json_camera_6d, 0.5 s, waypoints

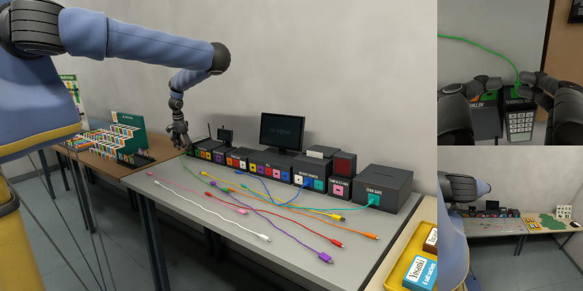R -191 22 1637, 11 91 41, -63 -25 73, 26, tips 0 -25 159, 15 24 160, -15 23 160. Base. Camera 570, -9 -95 -31
{"arm": {"position": [-0.191, 0.022, 1.637], "rotation": [-0.768, 0.335, -0.546, -0.631, -0.254, 0.733], "gripper": 0.026, "thumb": [0.000, -0.025, 0.159], "index": [0.015, 0.024, 0.160], "middle": [-0.015, 0.023, 0.160]}, "base": [0.000, 0.000, 0.000]}

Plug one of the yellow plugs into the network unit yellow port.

{"arm": {"position": [-0.165, 0.045, 1.520], "rotation": [-0.987, 0.160, 0.011, -0.047, -0.351, 0.935], "gripper": 0.026, "thumb": [0.000, -0.025, 0.159], "index": [0.015, 0.024, 0.160], "middle": [-0.015, 0.023, 0.160]}, "base": [0.000, 0.000, 0.000]}
